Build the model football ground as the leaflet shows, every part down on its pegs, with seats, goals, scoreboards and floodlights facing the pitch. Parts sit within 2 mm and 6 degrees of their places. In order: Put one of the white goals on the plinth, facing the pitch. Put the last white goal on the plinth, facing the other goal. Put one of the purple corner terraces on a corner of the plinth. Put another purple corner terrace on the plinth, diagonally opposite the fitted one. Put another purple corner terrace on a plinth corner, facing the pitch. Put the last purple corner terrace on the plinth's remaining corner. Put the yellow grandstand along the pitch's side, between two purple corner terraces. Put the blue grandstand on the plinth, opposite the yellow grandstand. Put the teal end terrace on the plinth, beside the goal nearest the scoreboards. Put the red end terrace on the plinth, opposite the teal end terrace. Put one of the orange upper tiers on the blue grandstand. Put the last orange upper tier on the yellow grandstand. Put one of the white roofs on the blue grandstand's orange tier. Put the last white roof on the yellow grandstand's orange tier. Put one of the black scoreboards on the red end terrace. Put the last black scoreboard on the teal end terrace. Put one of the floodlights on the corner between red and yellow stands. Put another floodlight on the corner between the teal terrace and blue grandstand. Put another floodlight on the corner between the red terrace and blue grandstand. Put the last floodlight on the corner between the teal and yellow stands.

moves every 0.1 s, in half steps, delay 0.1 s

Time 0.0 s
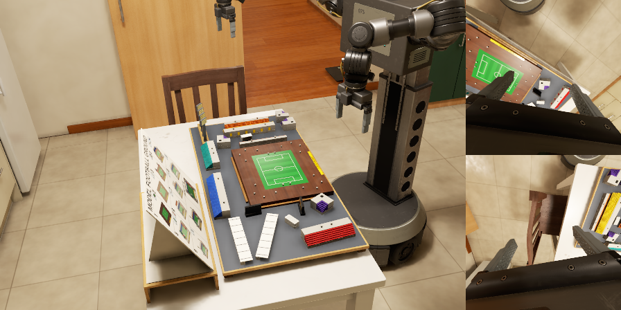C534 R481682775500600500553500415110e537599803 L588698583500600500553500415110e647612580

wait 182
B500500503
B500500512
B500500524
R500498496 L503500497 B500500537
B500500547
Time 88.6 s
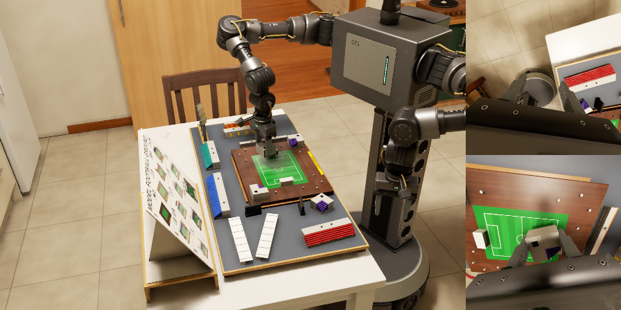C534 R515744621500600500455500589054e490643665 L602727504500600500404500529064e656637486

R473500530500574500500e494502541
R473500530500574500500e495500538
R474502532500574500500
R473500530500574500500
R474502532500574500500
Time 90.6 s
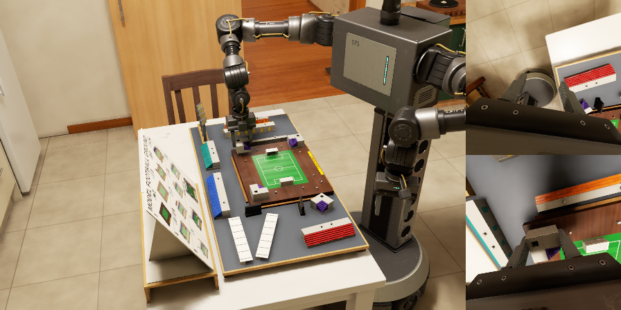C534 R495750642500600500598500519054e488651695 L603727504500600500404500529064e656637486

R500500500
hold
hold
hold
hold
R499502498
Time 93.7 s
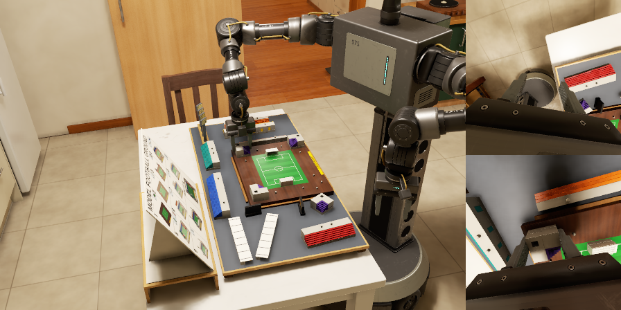C534 R495755641500600500598500519054e488654693 L603727504500600500404500529064e656637486

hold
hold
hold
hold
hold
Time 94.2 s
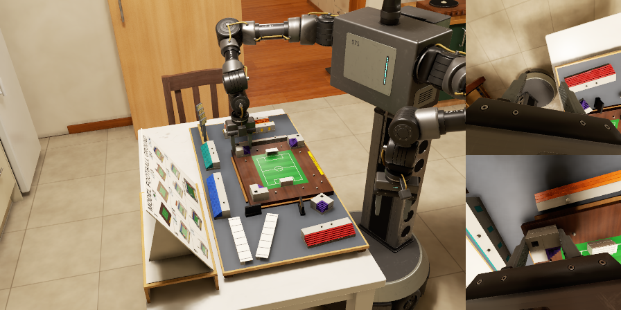C534 R495755641500600500598500519054e488654693 L603727504500600500404500529064e656637486

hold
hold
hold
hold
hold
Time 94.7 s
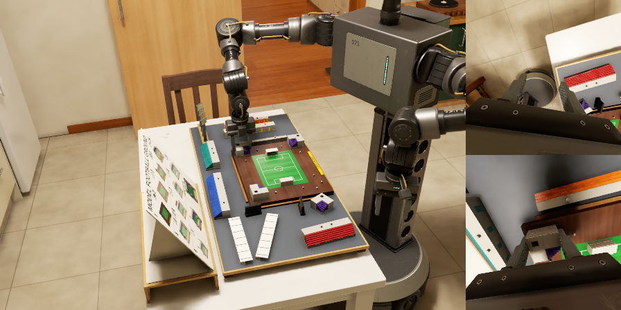C534 R495755641500600500598500519054e488654693 L603727504500600500404500529064e656637486

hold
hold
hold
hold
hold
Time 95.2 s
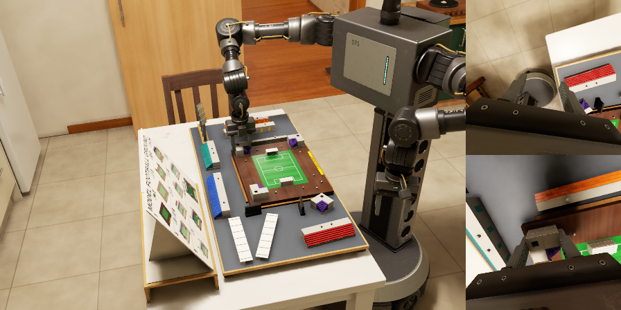C534 R495755641500600500598500519054e488654693 L603727504500600500404500529064e656637486

R500504500500500500510
hold
hold
R500500500
R500496500 L496502506500498500506
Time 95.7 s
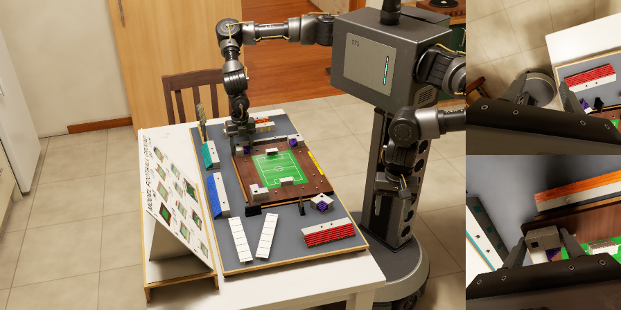C534 R495755641500600500598500519064e488655693 L602727504500600500404500529064e656637486

R500488500 L486508518500490500500
R500476500 L470516539500480500500
R501458502 L448526567500466500500
R502450506500496500500e502460510 L431534588500456500500
R501454515500486500500 L423540600500450500500
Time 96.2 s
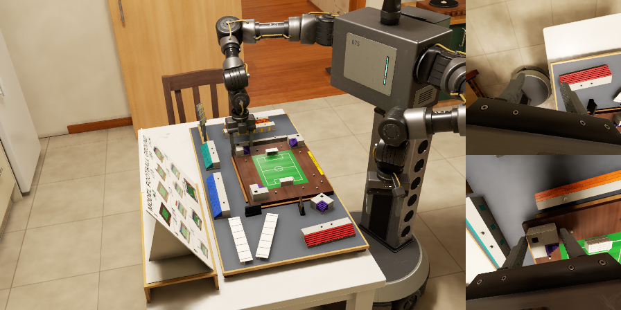C534 R495750641500600500598500519064e488652694 L597730512500600500401500516070e646639486

R504466526502472499500 L420542605500448500500e359524541
R508484544502454499500 L420542605500446500500e365530549
R512496560500440500500 L420540605501446502500e370532563
R514504570500432500500 L418542606501448502500
R514506572500430500500 L423540600501450502500
